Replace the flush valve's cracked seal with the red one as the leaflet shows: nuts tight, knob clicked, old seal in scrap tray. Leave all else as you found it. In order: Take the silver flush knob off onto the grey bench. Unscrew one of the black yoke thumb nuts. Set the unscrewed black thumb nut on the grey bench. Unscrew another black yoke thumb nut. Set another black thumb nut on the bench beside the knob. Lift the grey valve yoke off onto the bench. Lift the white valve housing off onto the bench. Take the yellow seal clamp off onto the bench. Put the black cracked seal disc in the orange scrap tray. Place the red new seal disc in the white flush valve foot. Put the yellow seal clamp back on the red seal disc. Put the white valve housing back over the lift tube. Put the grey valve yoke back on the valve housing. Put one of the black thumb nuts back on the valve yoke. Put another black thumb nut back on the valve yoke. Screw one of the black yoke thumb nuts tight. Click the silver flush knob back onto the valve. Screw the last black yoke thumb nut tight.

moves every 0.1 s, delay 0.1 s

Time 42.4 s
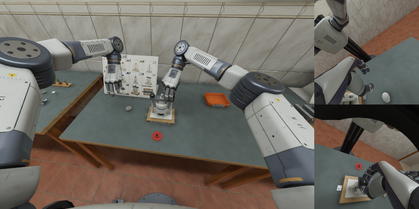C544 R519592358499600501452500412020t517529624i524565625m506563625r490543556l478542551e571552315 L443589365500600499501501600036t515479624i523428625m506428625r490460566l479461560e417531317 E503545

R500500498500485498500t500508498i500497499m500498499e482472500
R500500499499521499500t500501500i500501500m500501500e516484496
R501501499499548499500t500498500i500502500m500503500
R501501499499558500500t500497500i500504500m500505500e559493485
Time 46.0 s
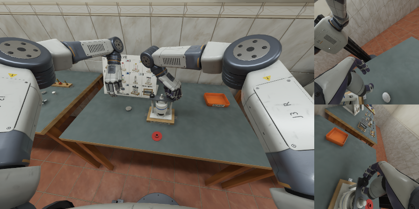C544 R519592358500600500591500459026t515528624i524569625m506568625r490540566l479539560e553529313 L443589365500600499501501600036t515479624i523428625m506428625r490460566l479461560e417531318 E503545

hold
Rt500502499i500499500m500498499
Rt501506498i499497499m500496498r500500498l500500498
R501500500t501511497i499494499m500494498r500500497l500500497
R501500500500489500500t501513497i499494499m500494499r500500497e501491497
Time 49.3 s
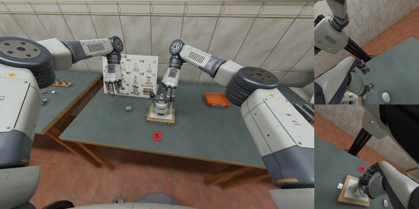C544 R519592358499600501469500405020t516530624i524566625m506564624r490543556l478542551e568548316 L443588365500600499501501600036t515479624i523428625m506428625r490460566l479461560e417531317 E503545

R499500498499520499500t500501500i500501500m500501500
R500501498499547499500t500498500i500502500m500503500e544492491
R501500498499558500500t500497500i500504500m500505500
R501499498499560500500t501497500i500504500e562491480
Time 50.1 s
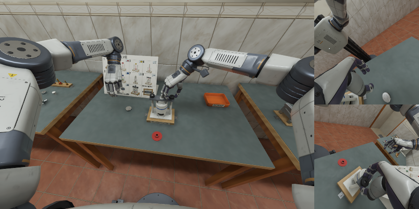C544 R519592359501600500401501490030t515524624i524570625m506569624r490542557l478541552e594537305 L443589365500600499501501600036t515479624i523428625m506428625r490460566l479461560e417531318 E503545

R499499498500550501500m500502501r500499503
R499500499500545501500r500500502l501497504e492447480
R498500499500537501500r500500502l501498503
R499500499500529500500r500500503l501499503
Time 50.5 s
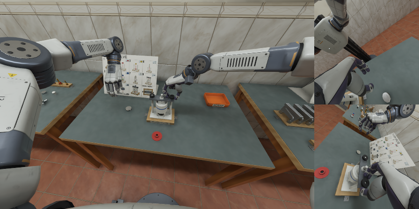C544 R519592358500600500417500556033t515523624i524571625m506571625r490541562l478539557e598520296 L443589365500600499501501600036t515479624i523428625m506428625r490460566l479461560e417531317 E503545

R500500500500525500500
R500500501500524500500r500500502l500500502
R501500500500524500500e457464488
R500499499500524499500r500499501e468477491
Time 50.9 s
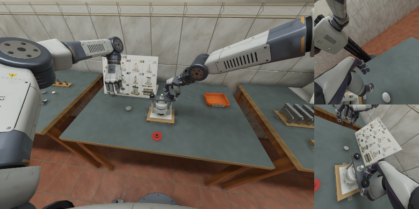C544 R519592358500600500442500582033t515523624i524571625m506571625r490541565l479539559e585501290 L443589365500600499501501600036t515479624i523428625m506428625r490460566l479461560e416531317 E503545

R500500500500526500500r500499501e476486495
R500500501500528500500e477490497
R500500501500528500500e482495500
R499499500500534500500e488503507
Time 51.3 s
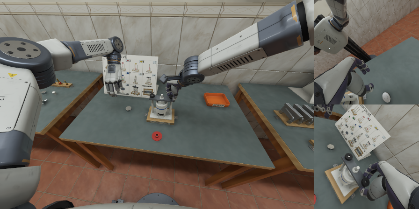C544 R519592358500600499476501597033t515523624i524571625m506571625r490540566l478539560e573494288 L443589365500600499501501600036t515479624i523428625m506428625r490460566l479461560e416531317 E503545

R499500500500545500500e491513517
R500501501501554500500e490524526
R500501501500559500500e488534532
R499501500500559500500e487543535
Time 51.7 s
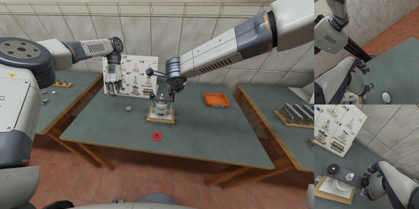C544 R519592358500600501541500591033t515523624i524571625m506571625r490540566l478539560e569498294 L443589365500600500501500600036t515479624i523428625m506428625r490460566l479461560e417531318 E503545

R499501499499558500500e485549535
R500501499499558500500
R501501499499558500500
R499501499499559500500t500504500i500496500m500495500
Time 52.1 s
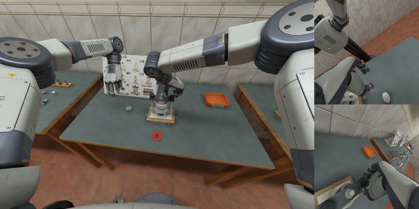C544 R519592358500600501595500532033t515523624i524571625m506571625r490540566l478539560e562515307 L443589365500600499501501600036t515479624i523428625m506428625r490460566l479461560e416531317 E503545

R498501499499559500500e476536516
R499501500499545500500m500495500e489536514
R501502500499524500500t500503500i500501500m500498500
R501501499t500503500m500501500
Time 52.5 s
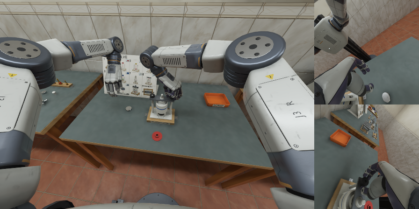C544 R519592358500600500592500461026t515527624i524568625m506567625r490540566l478539560e553528312 L443589365500600499501501600036t515479624i523428625m506428625r490460566l479461560e417531317 E503545

Rt500503500m500501500
Rt500501499i499499500m500498499
Rt500506498i499496499m500495498r500500498l501501498
Rt500511497i499494499m500493498r500500497l501500497
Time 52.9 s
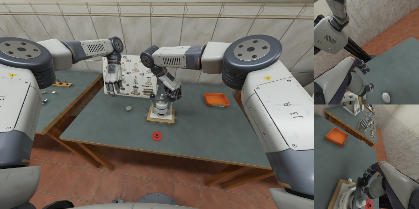C544 R519592358500600500591500460024t516528624i524569625m506566625r490540566l478539560e553529313 L443589365500600499501501600036t515479624i523428625m506428625r490460566l479461560e417531318 E503545

R500500500500496500500t500508498i500497499m500496499r500500497l501500497
R500500500500477500500i500498500r500500497l501500497e503482494
R500500501500456500500m500496499r500500497
R501500500500444500500t501508499i500496500r500500497l500500498
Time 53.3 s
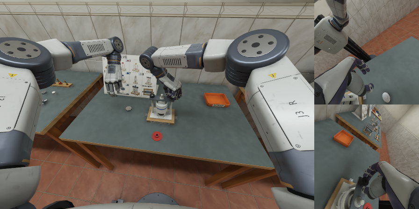C544 R519592358500600500598500480022t515530623i523568625m506565625r490540562l479539556e554527312 L443589365500600499501501600036t515479624i523428625m506428625r490460566l479461560e417531317 E503545

R501500501500442500500t501509498m500495498r500500497l500500498
R500500501500442500500t501510498i499495499m500494498l500500498
R499500501500442500500t501511497r500501497l500501498e544490488
R499500501500441501500t501513496i499494498m500493498
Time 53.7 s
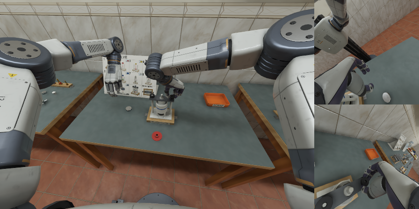C544 R519592358501600500581499559021t515530624i523567625m506565625r490540559l479539553e566519308 L443589365500600500501500600036t515479624i523428625m506428625r490460566l479461560e417531318 E503545

R499500501499442501500l500501499e551500484
R499500501499443500500t502512497r499501499l500501499
R498500501500443500500t501508498i500496499m500495498e548512483
R498500500500447501500m500495499r500501499l500501499
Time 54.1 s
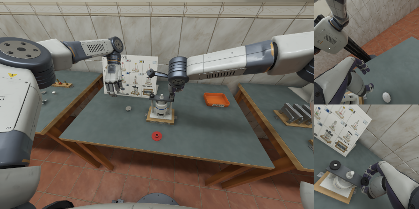C544 R519592358501600499511501599021t515530624i523566625m506564625r490541557l478541552e587519302 L443589365500600499501501600036t515479624i523428625m506428625r490460566l479461560e416531318 E503545

R498500500500452501500t502510497r500502499
R498501500500456501500t502513497i499495499m500493498e525518492
R497501500500458501500
R497500499500460501500t502514496
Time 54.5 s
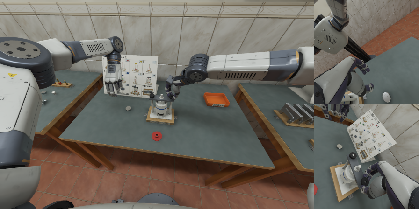C544 R519592358501600500446501584021t515529624i523566625m506564625r490543556l478542551e601525296 L443588365500600499501501600036t515479624i523428625m506428625r490460566l479461560e416531317 E503545

R497500499499460501500e510538506
R498501499499459501500
R498501499499457500500
R497501499499453500500
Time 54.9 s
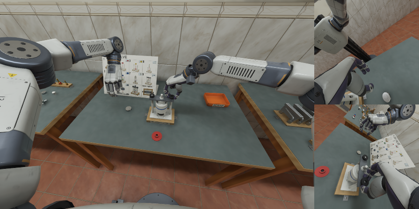C544 R519592358500600501409500542020t516529624i523566625m506563625r490543556l478542551e605539298 L443589365500600499501501600036t515479624i523428625m506428625r490460566l479461560e416531317 E503545

R497501498499448500500
R497501498498444500500e460516525
R498501498498442500500
R498501498498441499500
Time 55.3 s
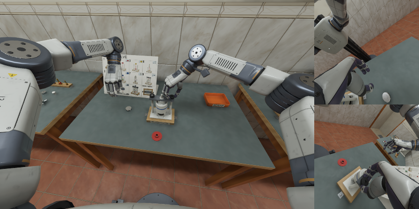C544 R519592359500600501405501470020t517529624i523566625m506563625r490543556l478542551e595548306 L443589365500600499501501600036t515479624i523428625m506428625r490460566l479461560e416531317 E503545

R498501497499440499500e438501522
R498501497499446499500
R499500497498456499500t499513496m500495498
R499501497498463498500e459486505
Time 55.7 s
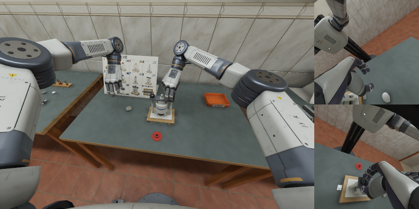C544 R519592358499600501454501411020t517529624i523566625m506563625r490543556l478542551e574550315 L443589365500600499501501600036t515479624i523428625m506428625r490460566l479461560e417531317 E503545

R499501498499474498500t499510498i500497500m500497499e470475501
R500500498500506499500t500503499i500499500m500499500e502478498
R500501498500538499500t500499500i500501500m500502500
R501501499499555500500t500497500i500504500m500504500e555495488
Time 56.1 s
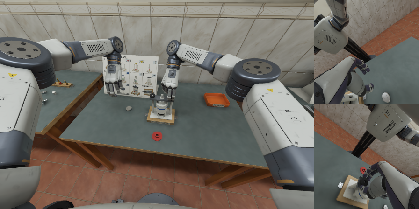C544 R519592358500600501465501406022t517527624i524566625m506563625r490543556l478542551e565542316 L443589365500600499501501600036t515479624i523428625m506428625r490460566l479461560e417531318 E503545

R501500499499559500500t501497500i500506500m500506500
R501499498499559500500i500503500m500504500e559488477
R500498498500559501500t500498500m500504500r500499504l500499503
R500499499500559501500t499498500m500503500e544475472
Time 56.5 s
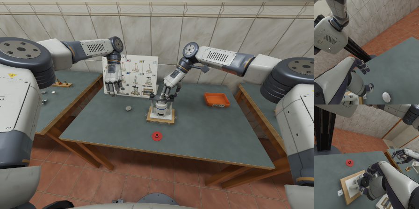C544 R519592358501600500408501462030t517524624i524571625m506568625r490543556l478542551e587539309 L443589365500600499501501600036t515479624i523428625m506428625r490460566l479461560e417531317 E503545

R500499499500558501500i500501500r500498507l501498506
R499499500500553501500t499499500m500502501
R498499499500547501500r500499504l500500503e499452479
R499500500500541500500t499500500r500500502l500500502
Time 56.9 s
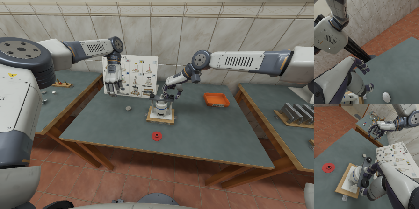C544 R519592358501600499407501538034t516523624i524571625m506571625r490541563l479539557e600528298 L443589365500600499501501600036t515479624i523428625m506428625r490460566l479461560e416531318 E503545

R499500500501532500500r500500502
R499500500501526500500e466453487
R500500500500524500500l501500501
R501499500500523500500e455460487
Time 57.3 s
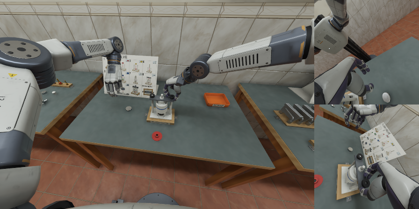C544 R519592358500600500433500574034t515522624i524571625m506571626r490541565l478539559e591507292 L443589365500600499501501600036t515479624i523428625m506428625r490460566l479461560e417531317 E503545

R500499499500524500500e466474490
R500500500500526500500e475484494
R501500501500527500500e477489497
R500500501500527500500e479492499
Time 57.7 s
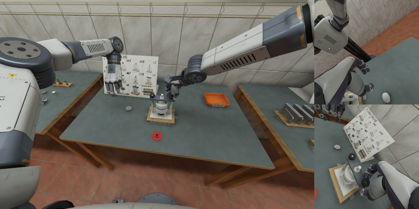C544 R519592358500600500463500593034t515522624i524571625m506571626r490541566l479539559e576495288 L443589365500600499501501600036t515479624i523428625m506428625r490460566l479461560e417531318 E503545

R499500500500530500500e485499503
R499500500500541500500e490510512
R500500500500552500500e491521523
R500500501500558500500e489530530
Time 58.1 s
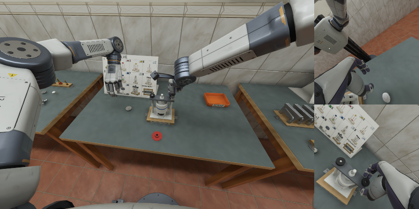C544 R519592358500600500513500599034t515522624i524571625m506571626r490541566l479539559e570495290 L443589365500600500501500600036t515479624i523428625m506428625r490460566l479461560e417531318 E503545

R499501501500559500500e487539535
R499501500500558499500e485547536
R500501499499558499500e480545531
R500502499499559500500
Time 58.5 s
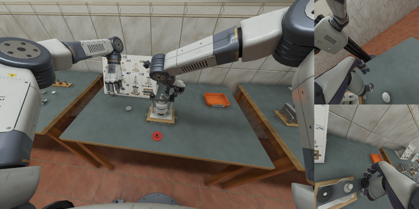C544 R519592358500600501582499558034t515522624i524571625m506571626r490541566l479539559e566509303 L443589365500600499501501600036t515479624i523428625m506428625r490460566l479461560e417531317 E503545

R500501499499559500500t500505500i500496500m500495500
R499501499499559500500
R499501499499553500500i500496500m500494500e483536514
R500501500500532500500t500504500i500496500m500494500
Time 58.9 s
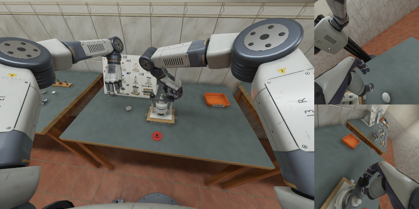C544 R519592358501600500598500478026t515527624i524568625m506567626r490541566l479539559e554522311 L443589365500600500501500600036t515479624i523428625m506428625r490460566l479461560e417531318 E503545

Rt500504500i500501500m500499499
R500500499500502500500t500499500i500501500m500498499
Rt501505498i500498499m500496498
Rt501510497i499494499m500493498r500500497l500500498
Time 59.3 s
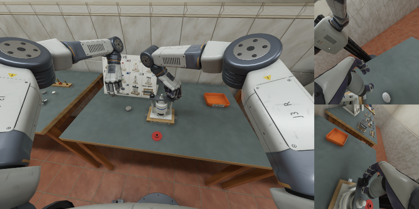C544 R519592358501600500591499459024t515527625i524568625m506565625r490541566l479539559e553529313 L443589365500600500501500600036t515479624i523428625m506428625r490460566l479461560e417531318 E503545

R500500501500485501500t501512497i499494499e502487496
R500500501500463501500t500508498i499496499r500500497l501500497
R500500501500447500500t500508498r500500497e521474490
R500500501500442500500t501509498i500495499m500494498l501500498
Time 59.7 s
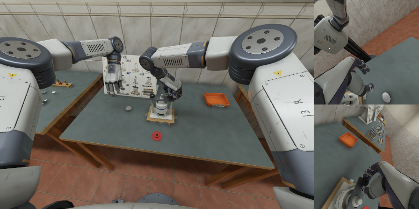C544 R519592358500600500600500491021t515529624i523567625m506564625r490541562l479539557e554525312 L443589365500600500501500600036t515479624i523428625m506428625r490460566l479461560e417531318 E503545

R500500501500441500500t501511497i500494498m500493497r500500497l500500498
R499500501500441501500t501512497l500500498
R499500501500441501500i499494499r500501497l500500498
R498500501500442501500t502512497l500501498
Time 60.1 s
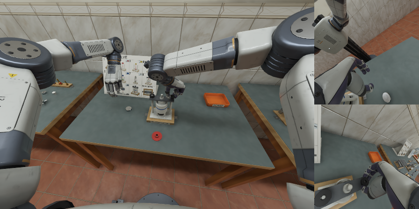C544 R519592358500600500573500568020t514529624i524566624m506564625r490540559l479540554e569518307 L443589365500600499501501600036t515479624i523428625m506428625r490460566l479461560e416531318 E503545

R498500501500442500500r500501498l500501498e551505484
R498500500500441500500
R497500500500444501500r499501498l500501499e546514483
R497500500500449501500
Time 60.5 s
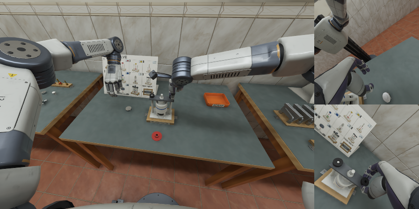C544 R519592358501600500499500600021t514529624i523566625m506564625r490541557l479541552e590519301 L443589365500600499501501600036t515479624i523428625m506428625r490460566l479461560e416531318 E503545

R497500499500454501500
R497500499500458501500
R497500499499460501500
R497500499499461501500
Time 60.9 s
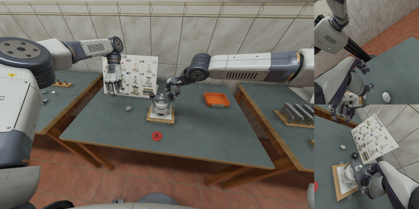C544 R519592358501600501439500580021t514529624i523565625m506564625r490542556l478541551e602527296 L443588365500600499501501600036t515479624i523428625m506428625r490460566l479461560e416531317 E503545

R497500499499459501500e506539508
R498501498499458501500t504513497i500496499r500501500
R498501498498455500500
R498501498498450500500
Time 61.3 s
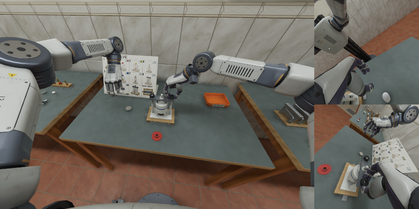C544 R519592358501600501406500533021t515529624i523565625m506563625r490542556l478541551e605541298 L443589365500600499501501600036t515479624i523428625m506428625r490460566l479461560e416531317 E503545

R497501498498445500500e464518524
R498501497498442500500
R498501497498442500500
R499501497498441500500e441502522
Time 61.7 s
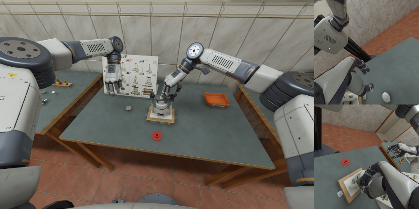C544 R519591359500600501410501457021t516529624i524565625m506563624r490543556l478541551e592548308 L443588365500600499501501600036t515479624i523428625m506428625r490460566l479461560e417531317 E503545

R499501497498444499500
R499500497499453499500t500513496i499495498
R500501497499461499500e459492508
R500501498499466499500t499512497i499496499m500496499e464478503
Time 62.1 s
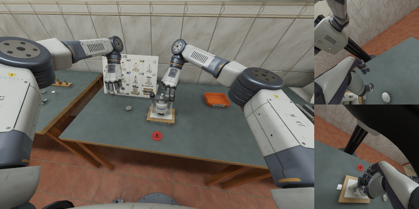C544 R519591358499600501461501408020t517528624i523565625m506562624r490543556l478541551e571549315 L443588365500600499501501600036t515479624i523428625m506428625r490460566l479461560e417531317 E503545

R500500498499492499500t500505499i500498500m500498500e487477500
R501500499499528499500t501500500i500500501m500501500
R502501499499551500500t501498500i500503500m500503500e550494491
R502500499499558500500t501496500i500505500m500505500
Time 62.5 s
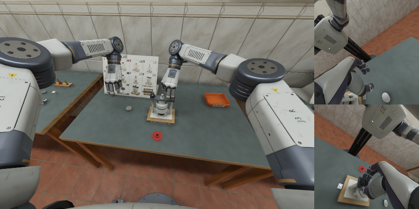C544 R519592358500600501454501411023t515527624i523566625m506562625r490543556l478541551e567542315 L443589365500600499501501600036t515479624i523428625m506428625r490460566l479461560e417531317 E503545

R501499498499559500500t501495500i500506500m500507500r500498502l500499502e559489480
R499498499500560501500t499496500i500503500m500506500r500499504l500499503
R499499499500559501500t499499500r500497505e549480472
R500499499500559501500t499500500m500502501r500499506l501499505
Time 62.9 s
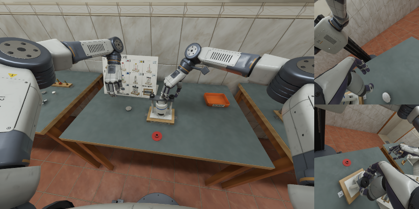C544 R519592358501600500404501474034t516522624i523571625m506570625r490541559l478540554e590538308 L443589365500600499501501600036t515479624i523428625m506428625r490460566l479461560e417531318 E503545

R500499499501555501500e523462473
R499499499501549501500r500501503l501499504
R498499500500543501500r500500502l500500502e489447480
R499499500500535501500
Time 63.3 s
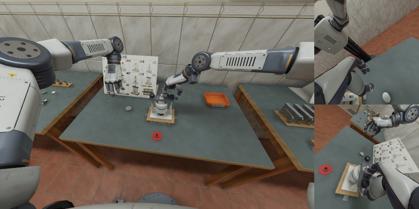C544 R519592358501600500411501546034t516522624i523571625m506571625r490540565l479539559e600524297 L443589365500600499501501600036t515479624i523428625m506428625r490460566l479461560e417531318 E503545

R500499500501528500500r500500501l500500501
R500500500500524500500
R500500500500524500500
R500500500500524500500e460467489
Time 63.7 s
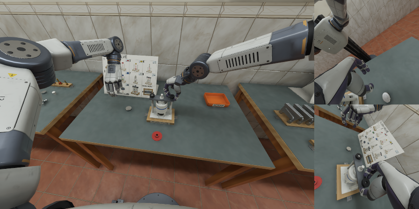C544 R519592358500600500437500577034t516522624i523571625m506571625r490540566l479539560e588504291 L443588365500600499501501600036t515479624i523428625m506428625r490460566l479461560e417531317 E503545

R500499500500525499500e472480493
R500500500500526500500e479489497
R500500501500527500500e478491498
R500500501500528500500e483496501
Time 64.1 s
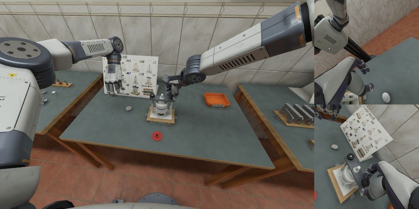C544 R519592358500600500468500595034t516522624i523571625m506571625r490540566l479539560e575495288 L443589365500600499501501600036t515479624i523428625m506428625r490460566l479461560e417531317 E503545

R499499500500537500500e488505508
R499500500500548500500e491516518
R499500501501556500500e489526527
R500501501500559500500e488535533
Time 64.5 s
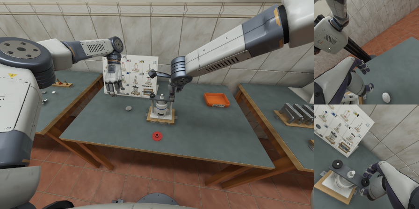C544 R519591358500600500525500597034t516522624i523571625m506571625r490540566l479539560e570496291 L443588365500600500501500600036t515479624i523428625m506428625r490460566l479461560e417531318 E503545

R499501500500559500500e486543536
R499501499499559500500e483548535
R500501499499559500500
R501502499499559500500t499503500i500499500m500497500
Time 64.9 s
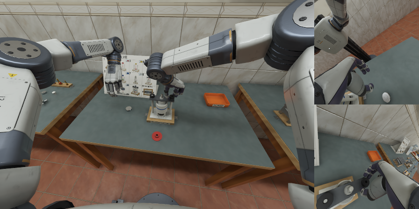C544 R519592358500600501588500547034t516522624i523571625m506571625r490540566l479539560e564512305 L443589365500600499501501600036t515479624i523428625m506428625r490460566l479461560e417531317 E503545

R499501499499558500500t499505500i500496500m500495500
R499501499499557500500t500505500m500495500e479536515
R500501500499541500500t500505500i500496500m500494500e490532512
R501502500499519500500t500504500i500501500m500499500
